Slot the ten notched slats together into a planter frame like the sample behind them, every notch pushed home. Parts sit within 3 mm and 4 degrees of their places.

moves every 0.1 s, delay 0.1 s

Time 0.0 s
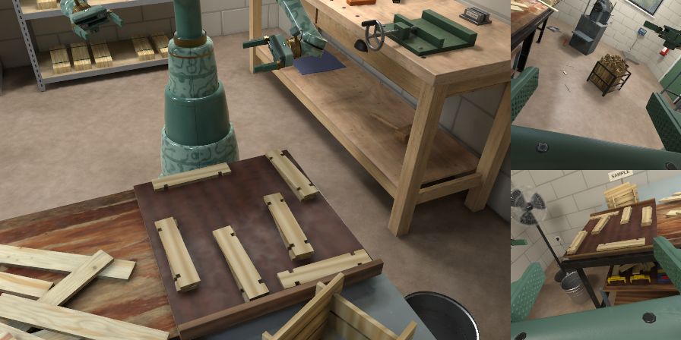C538 R382643610565506424424511436110e352601713 L494660598404506471470475592110e517609661

hold
B501497500
B503488500
B507475500
B510464501
B513455501
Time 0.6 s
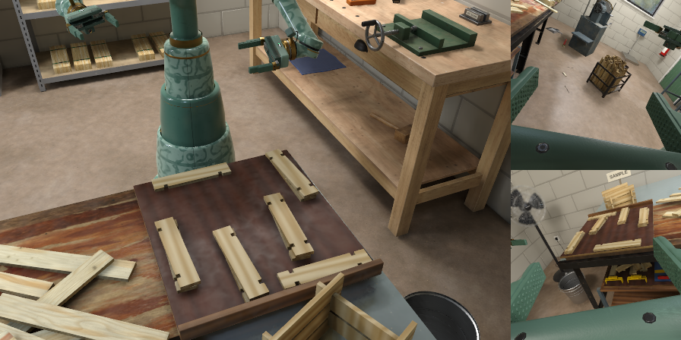C538 R374642607564506424424511436110e343601709 L486660595404506471470475592110e508609658

B514449501
B515447500
B515448500
B514452501
B511459501
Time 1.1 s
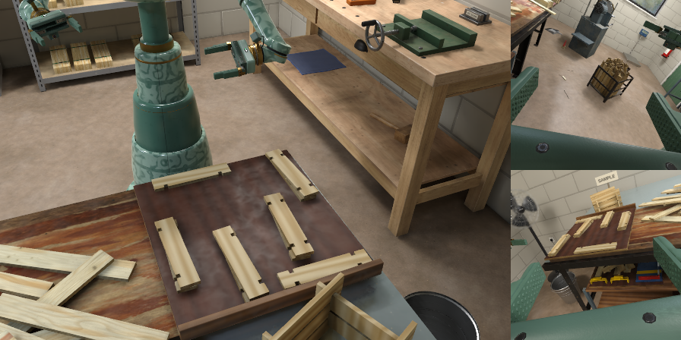C538 R347643596565506424424511436110e317601699 L459660584405506471470475592110e483609647

B508469500
B505481500
B503493501
B503500502
B505501504
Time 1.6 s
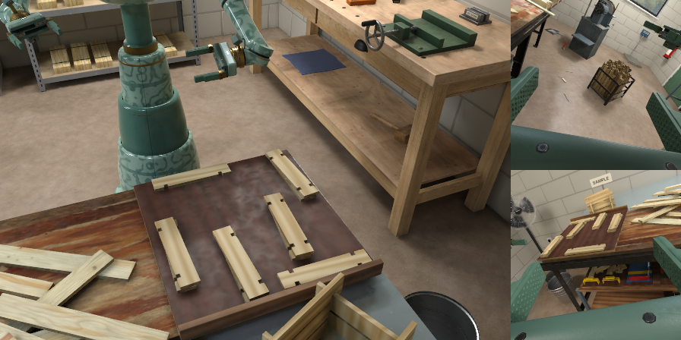C538 R338643592565506424424511436110e308601695 L450659581405507471470475592110e474609644

B509500507
B513500509
B516500512
B519500514
B523500517
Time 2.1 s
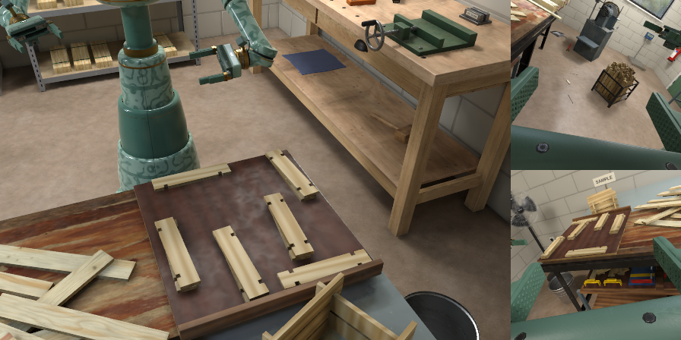C538 R342643585567506426426511433110e308601688 L454660577406506467467475591110e475609641

B526500519
B528500521
B530500522
B532500524
B534500525
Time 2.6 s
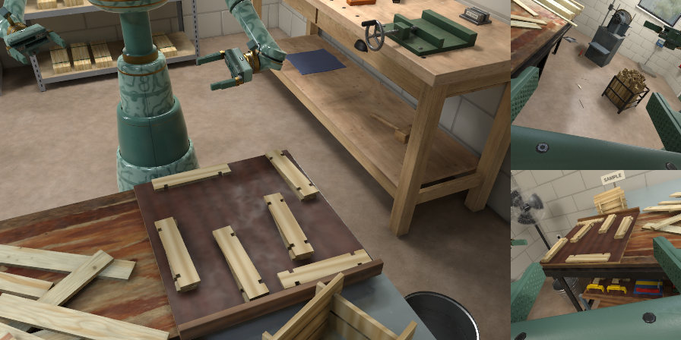C538 R350643567573506432431511428110e309601668 L463660567408506461460475588110e479609633

B536501526
B537501527
B538501528
B538500529
B539500529
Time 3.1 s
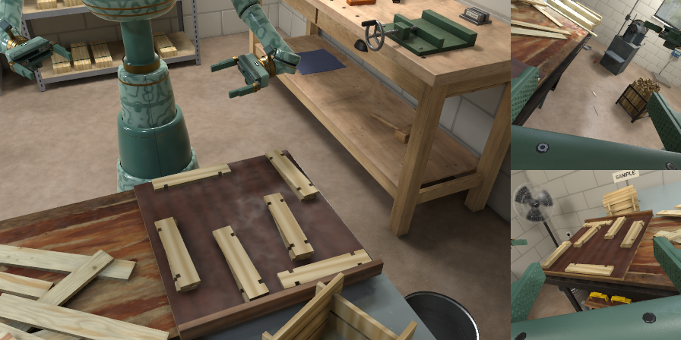C538 R364643544579506439439511422110e312601641 L476660555413506452452475584110e485609623

B539501529
B539502529
B538503529
B537503529
B535503527
